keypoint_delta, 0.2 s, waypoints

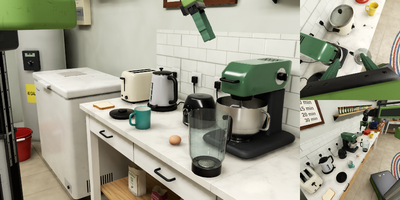R 199 52 1019, 43 89 -17, -37 0 -93, 72. Camera 506, 0 26 97, 100 0 0

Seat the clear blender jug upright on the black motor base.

R514497483497501500521487493
